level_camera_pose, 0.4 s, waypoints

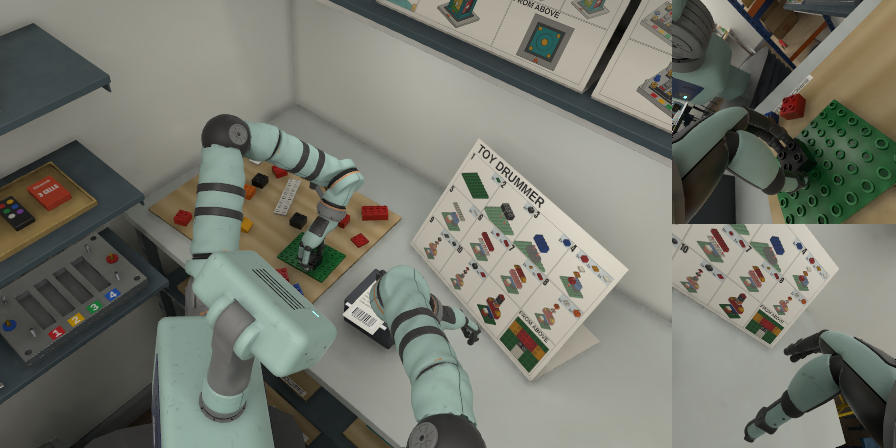R 195 954 620, 0 100 0, 98 0 22, 81, tips 13 -10 103, 18 89 104, 3 90 105. L -41 1107 937, 0 100 0, 57 0 82, 34, tips 13 -15 104, 19 -61 105, 3 -61 105. Base. Camera 1140, 1 73 69, 100 -1 0
R549739405500600500598500522081t500500500i500500500m500500500 L490777484500600500557500582034t500500500i500500500m500500500 B500500500

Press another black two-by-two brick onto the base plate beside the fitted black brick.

L490767484500600500557500582042t500503500i499494500m500495500
